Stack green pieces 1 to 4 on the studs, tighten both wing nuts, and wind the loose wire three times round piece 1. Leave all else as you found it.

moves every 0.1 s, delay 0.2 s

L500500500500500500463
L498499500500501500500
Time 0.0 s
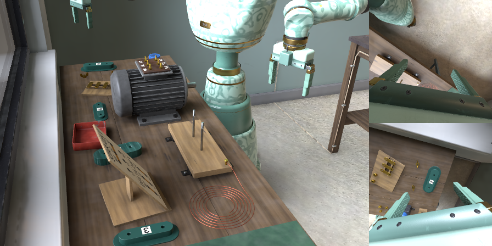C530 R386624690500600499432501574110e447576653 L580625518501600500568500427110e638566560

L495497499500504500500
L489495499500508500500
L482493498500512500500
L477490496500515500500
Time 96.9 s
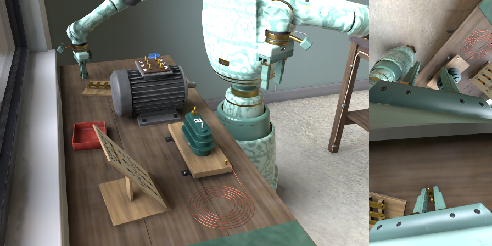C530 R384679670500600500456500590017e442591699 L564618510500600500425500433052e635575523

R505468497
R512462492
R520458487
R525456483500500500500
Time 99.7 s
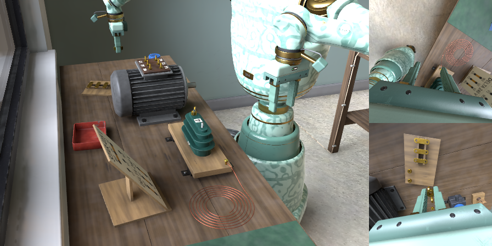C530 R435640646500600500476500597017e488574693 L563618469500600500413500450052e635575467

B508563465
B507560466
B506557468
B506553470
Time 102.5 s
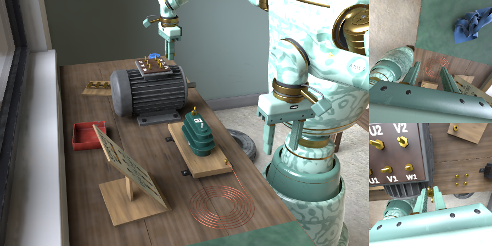C530 R490633605499600500453500589017e534572663 L552618424500600500404500471052e621575406

R525495464500481500500
R523496463499481500500
R522497461499482499500e477496477
R520499460500482499500
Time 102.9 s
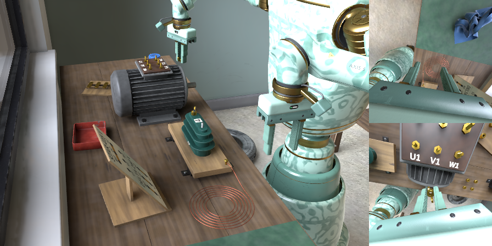C530 R500630589499600500430499572017e527572657 L552618424500600500404500471052e621575406

R518499459500481500500
R516501458499481500500
R514502458499481500500
R512503458499481500500
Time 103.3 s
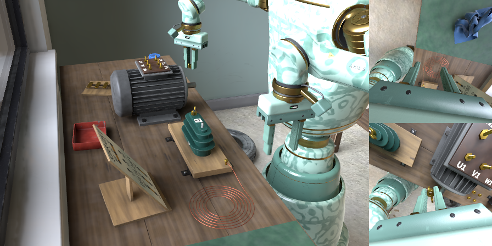C530 R508630572500600500413500550017e515571644 L552618424500600500404500471052e621575406

R510504457500482500500
R508506457500482500500
R506508458499481500500
R503509458499481500500
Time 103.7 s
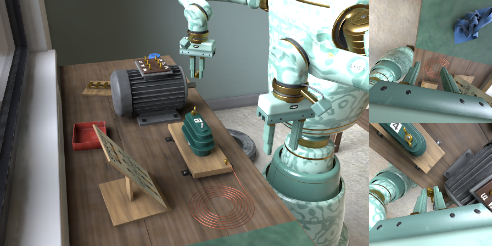C530 R513632553500600501403500524017e506572625 L552618424500600500404500471052e621575406

R500510457499482500500
R499512457499482500500
R498512458499481500500
R497511462499483501500
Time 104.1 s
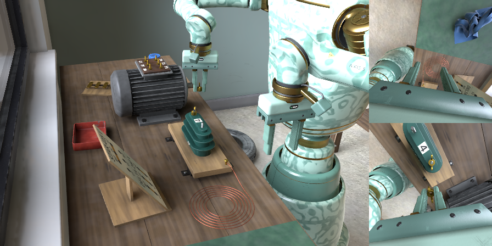C530 R513637535501600500400501496017e502577606 L552618424500600500404500471052e621575406

R497510467499486501500
R498507476499490501500
R498504486500493500500
R499502495500497500500
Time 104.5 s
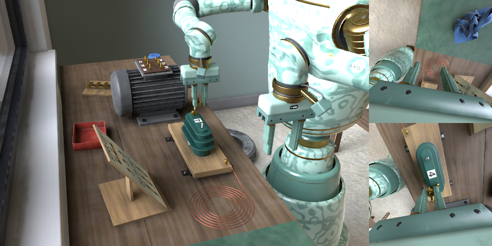C530 R512641520500600500403500475017e503582592 L552618424500600500404500471052e621575406

hold
hold
R500499500
hold
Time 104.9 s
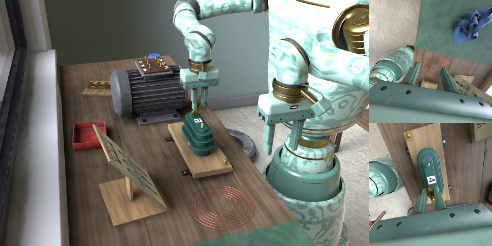C530 R512642519500600500404500472017e503583591 L552618424500600500404500471052e621575406

hold
hold
R501500494e502505494
R502501487
R504502480
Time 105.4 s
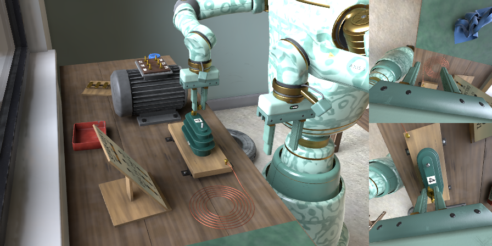C530 R512642518500600500404500472017e504584590 L552618424500600500404500471052e622575406

R505503476
R505503475
R504503477
R502504485
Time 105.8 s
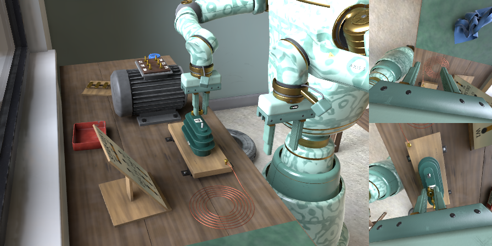C530 R514643509500600500404500472017e506585580 L552618424500600500404500471052e622575406

R501506494
R501507500
R501507501
R500507500
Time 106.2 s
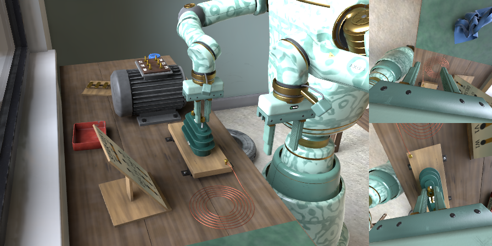C530 R514645504500600500404500472017e507587576 L552618424500600500404500471052e622575406

R500507501
R500504501
hold
hold
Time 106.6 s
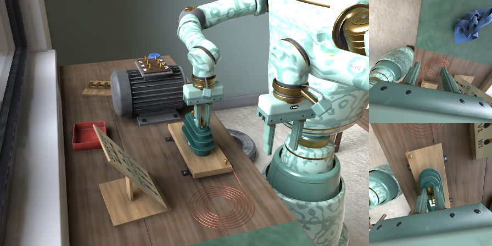C530 R514648504500600500404500472017e508588576 L552618424500600500404500471052e622575406

hold
R500500501500500500519 L499501502500503500510
L498502503500507500500
L497505506500512500500
